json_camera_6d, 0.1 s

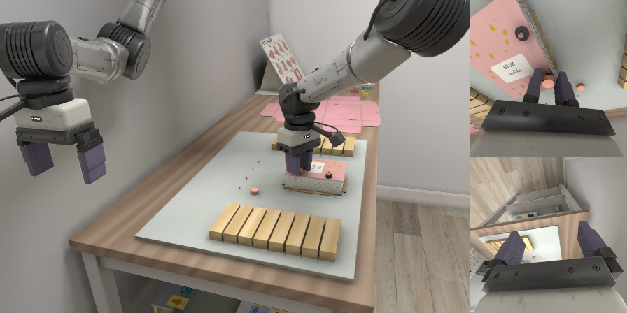R -256 17 544, 6 91 40, -94 -9 34, 94. L 155 25 875, 6 92 40, -82 27 -50, 26. Base. Camera 1224, -6 -91 -40
{"right": {"position": [-0.256, 0.017, 0.544], "rotation": [-0.343, 0.394, -0.852, -0.938, -0.090, 0.336], "gripper": 0.094}, "left": {"position": [0.155, 0.025, 0.875], "rotation": [0.570, 0.295, -0.767, -0.819, 0.272, -0.505], "gripper": 0.026}, "base": [0.000, 0.000, 0.000]}

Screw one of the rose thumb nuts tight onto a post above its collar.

{"right": {"position": [-0.256, 0.017, 0.544], "rotation": [-0.343, 0.394, -0.852, -0.938, -0.090, 0.336], "gripper": 0.094}, "left": {"position": [0.156, 0.026, 0.876], "rotation": [0.571, 0.292, -0.767, -0.819, 0.273, -0.505], "gripper": 0.030}, "base": [0.000, 0.000, 0.000]}
